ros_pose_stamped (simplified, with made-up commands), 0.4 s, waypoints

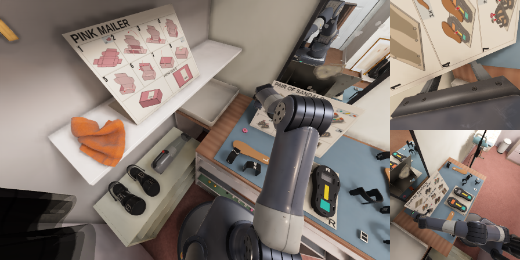R 759 222 144, 66 0 -75, -75 -1 -66, 73. Base. Camera 2 197 707, 48 34 -81, 58 -82 0
pose: {position: {x: 0.7587, y: 0.2219, z: 0.1442}, orientation: {x: -0.667, y: 0.657, z: -0.249, w: 0.247}}
gripper: {position: 0.0726}
base: {forward: 0.0000, left: 0.0000, turn_left: 0.000}

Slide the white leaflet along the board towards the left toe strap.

pose: {position: {x: 0.7594, y: 0.1376, z: 0.1430}, orientation: {x: -0.664, y: 0.661, z: -0.247, w: 0.247}}
gripper: {position: 0.0725}
base: {forward: -0.0001, left: -0.0001, turn_left: 0.000}
